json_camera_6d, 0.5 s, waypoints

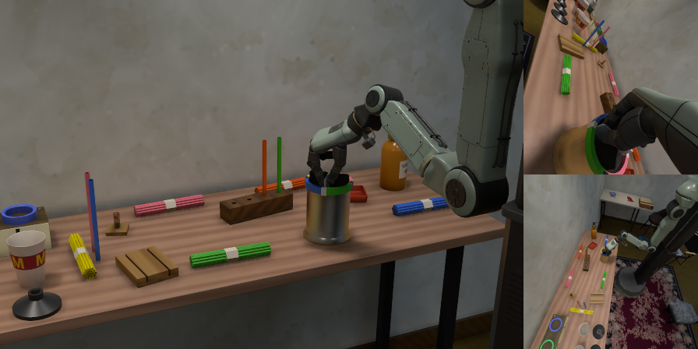R 166 7 1767, 3 81 58, -94 -17 28, 0, tips 19 48 149, 32 65 151, 8 67 150, -13 45 71. Camera 814, 0 -93 -36
{"arm": {"position": [0.166, 0.007, 1.767], "rotation": [-0.328, 0.560, -0.761, -0.944, -0.170, 0.282], "gripper": 0.000, "thumb": [0.019, 0.048, 0.149], "index": [0.032, 0.065, 0.151], "middle": [0.008, 0.067, 0.150], "ring": [-0.013, 0.045, 0.071]}}

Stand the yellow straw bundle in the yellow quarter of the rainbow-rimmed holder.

{"arm": {"position": [0.167, 0.008, 1.767], "rotation": [-0.317, 0.565, -0.762, -0.948, -0.159, 0.276], "gripper": 0.012, "thumb": [0.018, 0.040, 0.148], "index": [0.031, 0.072, 0.152], "middle": [0.008, 0.072, 0.150], "ring": [-0.013, 0.045, 0.071]}}
